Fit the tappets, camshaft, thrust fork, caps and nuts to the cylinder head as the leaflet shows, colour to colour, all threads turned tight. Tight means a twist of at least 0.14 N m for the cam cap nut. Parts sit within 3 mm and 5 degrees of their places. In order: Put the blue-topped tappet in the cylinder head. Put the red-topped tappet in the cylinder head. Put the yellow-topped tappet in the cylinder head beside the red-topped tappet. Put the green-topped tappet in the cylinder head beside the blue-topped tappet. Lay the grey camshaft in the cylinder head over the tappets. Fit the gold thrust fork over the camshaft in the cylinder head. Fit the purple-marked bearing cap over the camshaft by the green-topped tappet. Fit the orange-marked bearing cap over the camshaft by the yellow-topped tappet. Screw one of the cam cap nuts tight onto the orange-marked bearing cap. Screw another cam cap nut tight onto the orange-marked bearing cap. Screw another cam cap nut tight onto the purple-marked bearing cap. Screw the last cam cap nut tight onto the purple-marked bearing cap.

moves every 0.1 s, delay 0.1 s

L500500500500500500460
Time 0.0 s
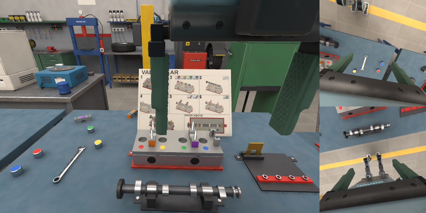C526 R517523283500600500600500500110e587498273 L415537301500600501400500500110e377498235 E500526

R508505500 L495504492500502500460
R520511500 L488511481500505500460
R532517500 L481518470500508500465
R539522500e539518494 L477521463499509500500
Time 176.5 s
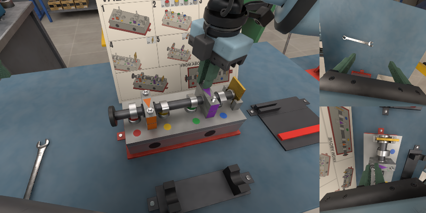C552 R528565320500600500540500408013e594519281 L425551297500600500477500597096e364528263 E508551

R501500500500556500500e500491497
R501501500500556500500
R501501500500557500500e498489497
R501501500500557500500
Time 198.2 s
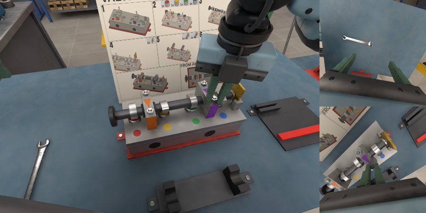C552 R531564307500600500593500464013e602520278 L425551297500600500477500597096e364528263 E508551

R501501500500560500500
R501501500500560500500
R501501500499560500500e500489496
R501501500500558500500
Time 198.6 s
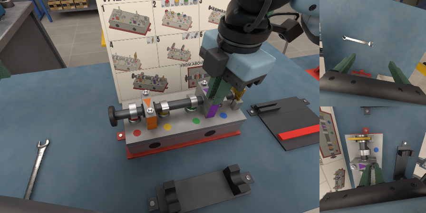C552 R531564307500600500531500405013e602516276 L425551297500600500477500597096e364528263 E508551

R502501500500555500500e500495498
R502501499500554500500
R502501499500557500500
R502501499499559500500e498489496
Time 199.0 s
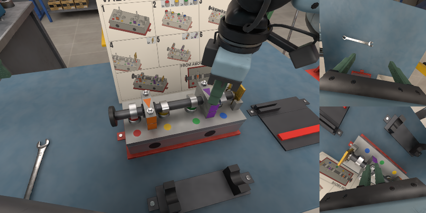C552 R531564307500600500450500413013e601512275 L425551297500600500477500597096e364528262 E508551

R502501499499560500500
R502501499499560499500
R501501499499560499500e496485495
R501501499499560499500
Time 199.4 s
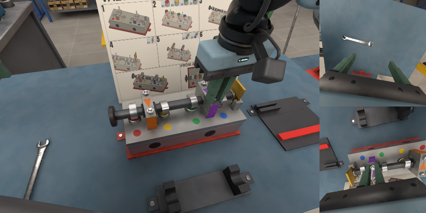C552 R531564307499600500401499483013e601508273 L425551297500600500477500597096e364528262 E508551

R501501499499560499500
R501501499500560500500e495484493
R501501499500560500500
R501501499499560499500
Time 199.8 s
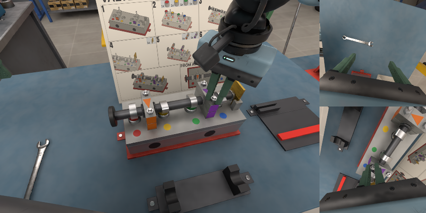C552 R531564307499600500425499566013e599501271 L425551297500600500477500597096e364528263 E508551

R501501499499560500500
R501501499499549500500e493485493
R501501499500526500500
hold
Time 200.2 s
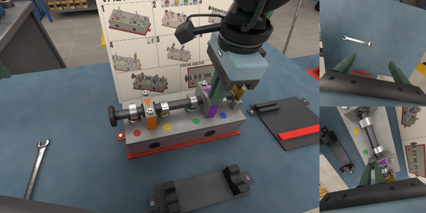C552 R531564307499600500499500600013e596495268 L425551297500600500477500597096e364528263 E508551

hold
R501501499499481499510e507516508
R501501500499462499509
R500501501500450500500
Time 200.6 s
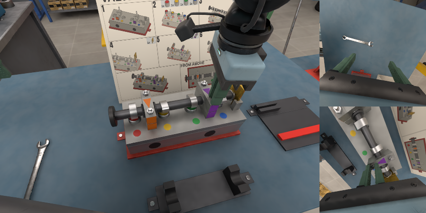C552 R532564307500600500496500600018e597496269 L425551297500600500477500597096e364528263 E508551

R499500500500444500500
R499500499500440500500
R500500500500440500500
R500500501500440500500e504512504
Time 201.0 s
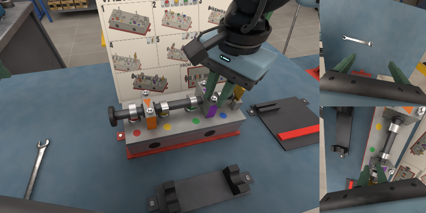C552 R531564307500600500425500566022e600504272 L425551297500600500477500597096e364528263 E508551

R500500500500440500500
R500499500500440500500
R500500500500440500500
R500500500500440500500e502511504
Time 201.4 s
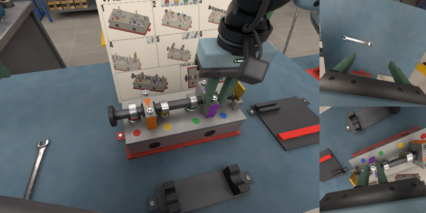C552 R532564307500600500400500494022e601510274 L425551297500600500477500597096e364528263 E508551

R500500500500440500500
R500500500500443500500e501504501
R500501500500446500500
R499500500500445500500
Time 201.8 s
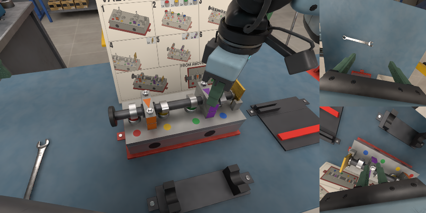C552 R532564307500600500450500414022e601514276 L425551297500600500477500597096e364528263 E508551

R500500500500442500500e500508503
R500500500500440500500
R500500500500440500500
R499500500500440500500
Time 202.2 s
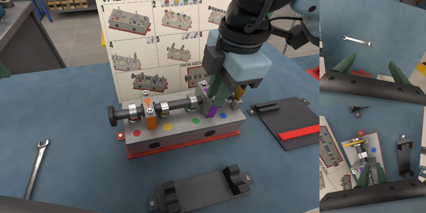C552 R532564307500600500521500402022e602517277 L425551297500600500477500597096e364528262 E508551

R500500500500440500500e499508503
R500500500500440500500
R500500500500440500500
R500500500500440500500e500508502
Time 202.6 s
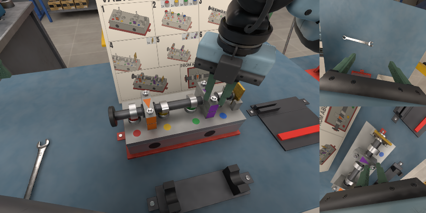C552 R532564307500600500594500465022e602522278 L425551297500600500477500597096e364528263 E508551

R500500500501441500500
R500500500501458500500
R500500500500481499500
hold
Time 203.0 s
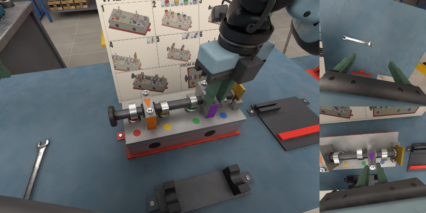C552 R532564307499600500591500542022e602526279 L425551297500600500477500597096e364528263 E508551

hold
R500500500500504500479
R500500500500511500500
R500500500500530500500
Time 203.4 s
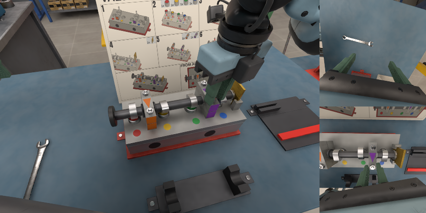C552 R532564307500600500589500545022e601525279 L425551297500600500477500597096e364528263 E508551

R500500500500548500500e503493497
R500500500500556500500
R500501500500558500500e503490496
R501501500500558500500
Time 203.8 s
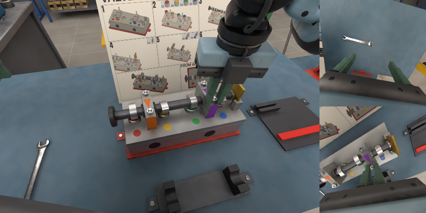C552 R531565307500600500599500485013e601523279 L425551297500600500477500597096e364528263 E508551

R501501500500558500500
R501501500500558500500e501489496
R501501500500558500500
R501501500500558500500
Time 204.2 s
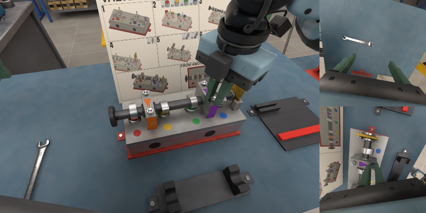C552 R531564307500600500553500415013e602519277 L425551297500600500477500597096e364528263 E508551

R501501500500558500500
R501501500500558500500e500489496
R501501500500558500500
R501501499500558500500
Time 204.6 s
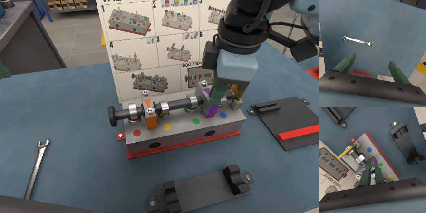C552 R531564307500600500480500402013e601515276 L425551297500600500477500597096e364528263 E508551

R501501499500558500500e499487495
R501501499500558500500
R501501499499558500500
R501501499499558500500e497487495
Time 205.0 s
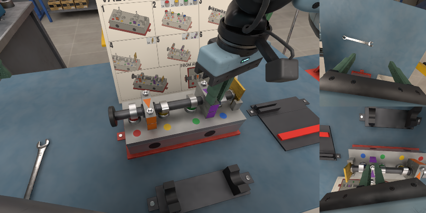C552 R531564307500600501408500461013e601510274 L425551297500600500477500597096e364528263 E508551

R501501499499558500500
R501501499500558500500
R501501499500558499500
R501501499499558500500e494484494
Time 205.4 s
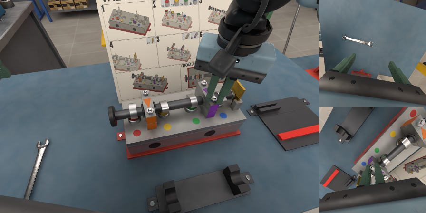C552 R531564307500600500410499544013e600504272 L425551297500600500477500597096e364528263 E508551

R501501499499558500500
R501501499499558500500
R501501499499554499500
R501501499500534499500
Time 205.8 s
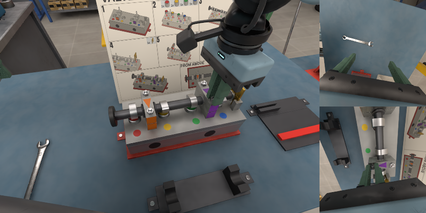C552 R531564307499600500465500594013e598498269 L425551297500600500477500597096e364528263 E508551

hold
R501501500500502500500
hold
R501501500499500500510
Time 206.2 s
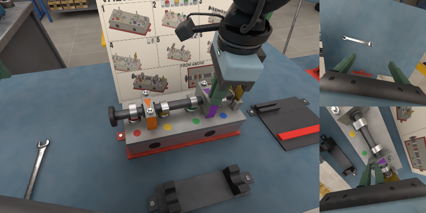C552 R531564307500600500506500600013e597496268 L425551297500600500477500597096e364528263 E508551

R501501500499499500509
R501501500500499500500
hold
R499500500500496500500
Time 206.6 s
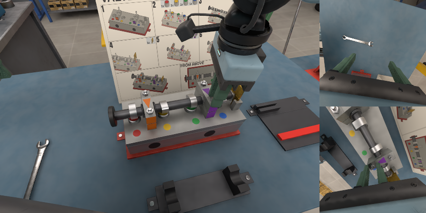C552 R532565307500600500506500600022e597496269 L425551297500600500477500597096e364528262 E508551

R499500500500475500500
R499500500500453500500e508521509
R500500500500444500500
R501500500500442500500
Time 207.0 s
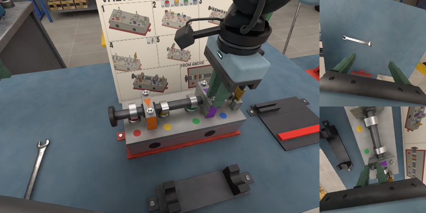C552 R531565307500600500481500598022e598500270 L425551297500600500477500597096e364528263 E508551

R500499500500441500500
R499500500500441500500
R500500500500442500500e503511504
R500500500500442500500
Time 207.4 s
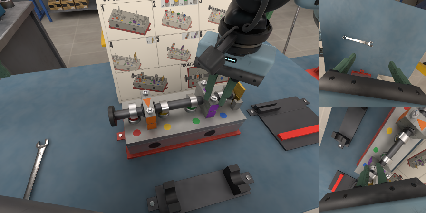C552 R531564307500600500408500539022e600508274 L425551297500600500477500597096e364528263 E508551

R500500500501441500500
R500500500500441500500e502511504
R500500500500443500500
R499500500500445500500e500505502
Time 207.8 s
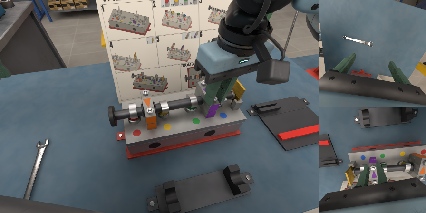C552 R532565307500600500411500455022e601513275 L425551297500600500477500597096e364528263 E508551

R500501500500445500500
R500500500500443500500e501507502
R500500500500442500500
R499500500500441500500
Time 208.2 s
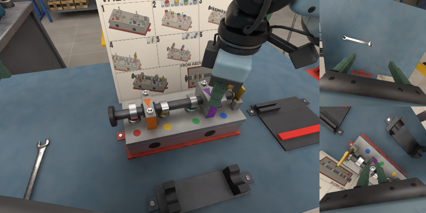C552 R532565307500600500462500407022e602516276 L425551297500600500477500597096e364528263 E508551

R500500500500441500500e500509503
R500500500500442500500
R500500500500442500500
R500500500500441500500e499509503
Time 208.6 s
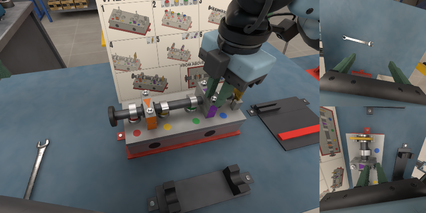C552 R532564307500600500556500417022e602520278 L425551297500600500477500597096e364528263 E508551

R500500500500441500500
R500500500500441500500
R500500500500441500500e499506502
R500500500501443500500
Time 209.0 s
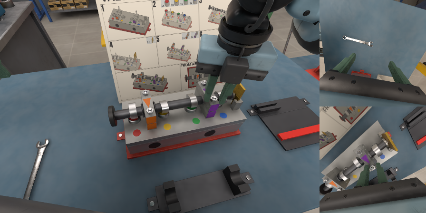C552 R532564307500600500599500490022e602524279 L425551297500600500477500597096e364528263 E508551

R500500500501461500500
R500500500500484500500
hold
hold
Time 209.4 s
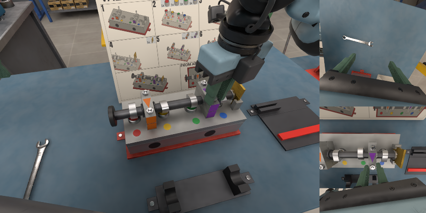C552 R532564307499600500589500545022e601526279 L425551297500600500477500597096e364528263 E508551

R500500500500500499479
hold
hold
hold
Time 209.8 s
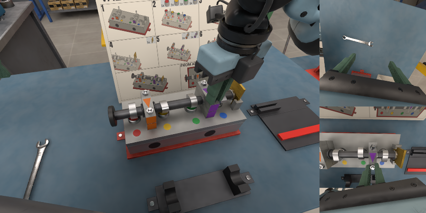C552 R532564307500600500589500545013e601526280 L425551297500600500477500597096e364528263 E508551

R500500500500509500500
R500501500500531500500
R500501500500549500500
R500501500500556500500e502491497
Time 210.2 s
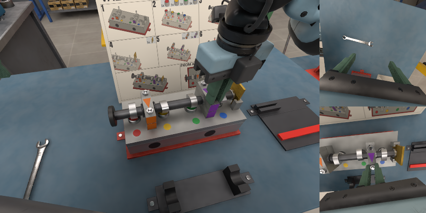C552 R531564307500600500594500535013e601525279 L425551297500600500477500597096e364528263 E508551

R500501500500557500500
R500501500500557500500
R501501500500557500500e502490496
R501501500500557500500
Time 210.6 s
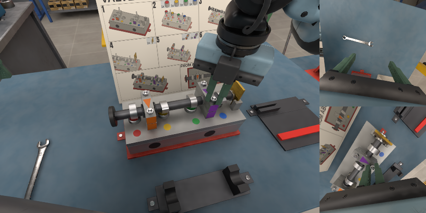C552 R531565307500600500584500446013e601522279 L425552297500600500477500597096e364528263 E508551

R501501500500557500500
R501501500500557500500
R501501500500557500500e500488496
R501501500500557500500
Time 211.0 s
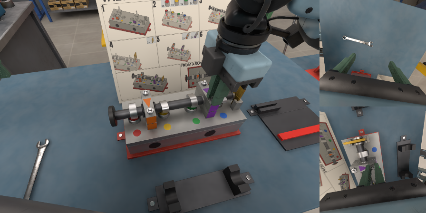C552 R531564307500600500526500403013e602518277 L425551297500600500477500597096e364528263 E508551

R501501499500557500500
R501501499500558500500
R501501499500557500500e499489496
R501501499500557500500
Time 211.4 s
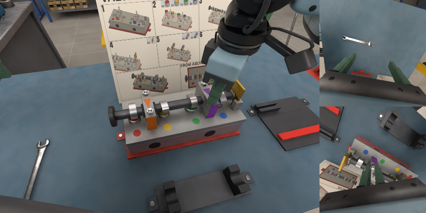C552 R531565307500600500436500423013e601514276 L425551297500600500477500597096e364528262 E508551

R501501499499557500500e498487495
R501501499499557500500
R501501499499557500500
R501501499499557499500
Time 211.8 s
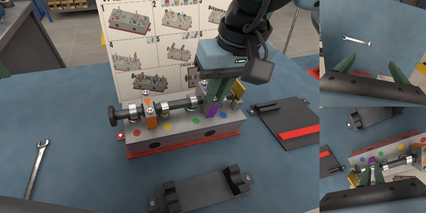C552 R531564307499600500400499497013e601508274 L425551297500600500477500597096e364528263 E508551

R501501499499549499500e496487496
R501501499500528500500
hold
hold
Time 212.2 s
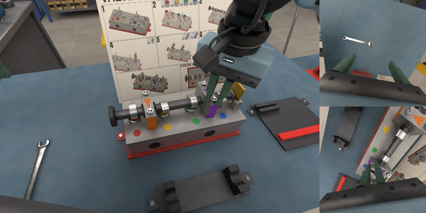C552 R531565307500600500419500558014e600504272 L425551297500600500477500597096e364528263 E508551

hold
R501501500500501499537
hold
hold
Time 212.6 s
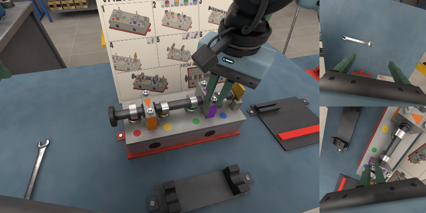C552 R531565307500600500420500559022e600504272 L425551297500600500477500597096e364528263 E508551

R500500500
hold
hold
R501494499
R505480498
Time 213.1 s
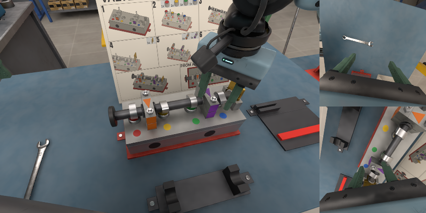C552 R532565307500600500420500560051e600504272 L425551297500600500477500597096e364528263 E508551

R515472496
R533476490e529506483
R547484486
R553488485
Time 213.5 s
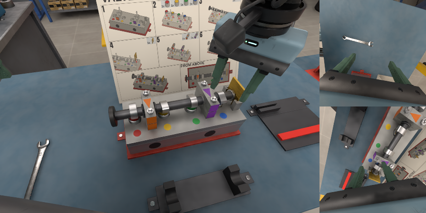C552 R539556304500600501420500560051e606503267 L425551297500600500477500597096e364528263 E508551

R552487484
R551487484
R547488486
R537491489e520506474
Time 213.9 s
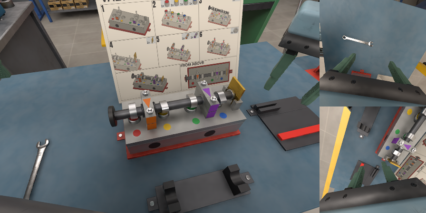C552 R561550298500600501420499560051e623508253 L425551297500600500477500597096e364528263 E508551

R525494492e512503482
Re505501492
R503500500
hold
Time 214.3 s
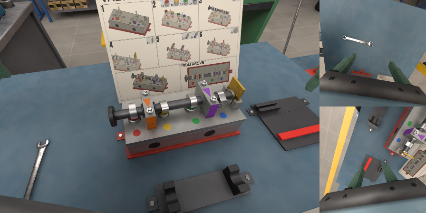C552 R573547294500600500420499560051e629510245 L425551297500600500477500597096e364528263 E508551

hold
hold
hold
R499500500
hold
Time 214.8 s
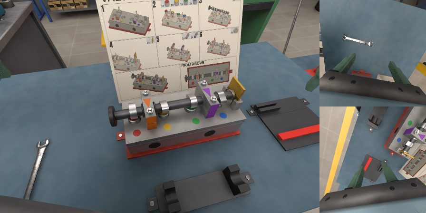C552 R573547294500600500420500560051e629510245 L425551297500600500477500597096e364528263 E508551

hold
hold
hold
hold
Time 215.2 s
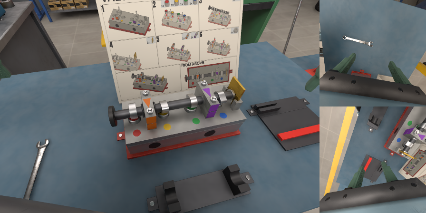C552 R573547294500600500420500560051e629510245 L425551297500600500477500597096e364528263 E508551

hold
hold
hold
hold
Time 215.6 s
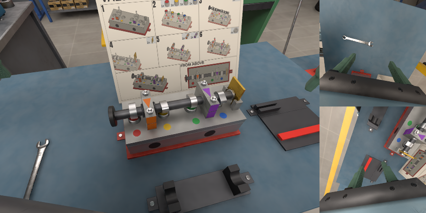C552 R573547294500600500420500560051e629510245 L425551297500600500477500597096e364528263 E508551

done
